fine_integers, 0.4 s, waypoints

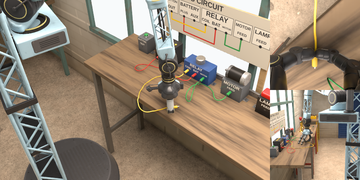R 511 -361 10, 3 -1 -100, 49 87 1, 0, tips 0 -12 157, 30 115 165, 0 9 159, -30 114 165. Base. Camera -112 -1284 1114, 33 68 -66, 87 -49 -7
51116,-36121,996,7884,30119,22,0,0,-1215,15701,3034,11451,16483,0,946,15929,-3034,11410,16514,0,0,0

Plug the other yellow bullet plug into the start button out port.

51345,-34118,6858,7322,30273,81,20,0,-10,15006,3034,10174,17302,0,-1096,14610,-3034,10114,17348,1,-3,0
